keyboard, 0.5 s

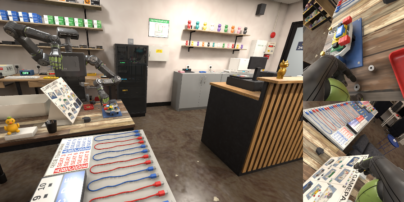R -710 137 1132, 0 100 0, 41 0 -91, 96, tips 15 -12 123, 21 106 124, 4 106 125, -13 107 122, -28 104 102. L -439 488 1256, 0 100 1, -71 0 70, 15, tips 15 -26 125, 15 -68 125, 6 -43 75, -10 -40 66, -21 -39 60. Base. Camera 1244, 1 32 95, 100 -4 0

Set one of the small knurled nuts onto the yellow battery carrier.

L> f1 x11 thumb 0 -8 -1 index 0 7 0
